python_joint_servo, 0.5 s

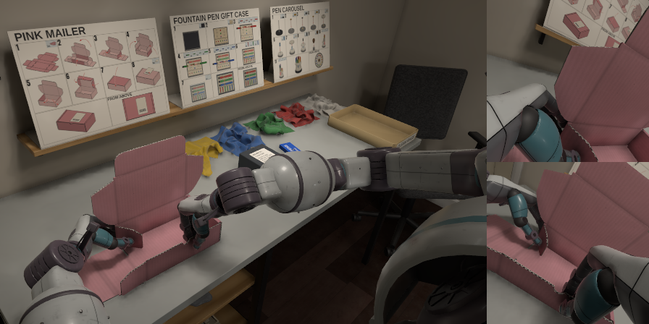R joints 77 28 -75 112 22 -91 77, 669 26 54, 2 -1 -100, 100 -6 2, 0, tips 22 46 153, 30 63 155, 5 64 154. L joints 53 34 -29 81 86 -44 17, 818 148 37, -5 -83 -56, -100 6 0, 27, tips 21 -27 153, 30 -74 154, 6 -74 154. Torso joints 476. Base. Camera 109 525 763, 55 -65 -52, -72 -69 10
right.servo_j([1.348, 0.493, -1.305, 1.950, 0.386, -1.585, 1.348])
right.gripper.move(0.000)
right.move_thumb(0.022, 0.046, 0.153)
right.move_index(0.030, 0.063, 0.155)
right.move_middle(0.005, 0.064, 0.154)
left.servo_j([0.917, 0.593, -0.511, 1.409, 1.503, -0.769, 0.290])
left.gripper.move(0.027)
left.move_thumb(0.021, -0.027, 0.153)
left.move_index(0.030, -0.074, 0.154)
left.move_middle(0.006, -0.074, 0.154)
torso.move(0.476)
base.move(0.000, 0.000, 0.000)

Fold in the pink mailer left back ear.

right.servo_j([1.343, 0.493, -1.309, 1.944, 0.384, -1.579, 1.348])
right.move_thumb(0.025, 0.076, 0.140)
right.move_index(0.029, 0.042, 0.145)
right.move_middle(0.007, 0.054, 0.149)
left.servo_j([0.919, 0.592, -0.511, 1.407, 1.503, -0.769, 0.290])
left.gripper.move(0.006)
left.move_thumb(0.022, -0.039, 0.152)
left.move_index(0.030, -0.063, 0.152)
left.move_middle(0.007, -0.065, 0.153)
